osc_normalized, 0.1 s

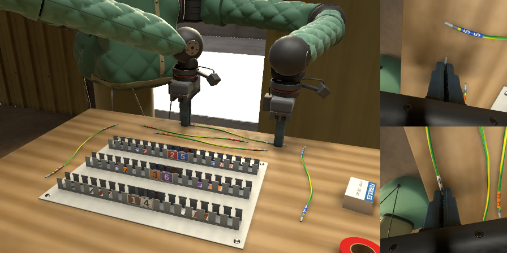R 607 -93 812, 0 0 -100, 64 -77 0, 3. L 827 42 812, 0 0 -100, 63 -78 0, 3. Camera 1369 -533 1177, -79 47 -40, 51 86 1

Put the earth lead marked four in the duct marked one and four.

[0.003, 0.001, 0.047, 0.003, 0.002, 0.000, 1.00, 0.004, -0.001, 0.047, 0.000, 0.000, 0.000, 1.00]
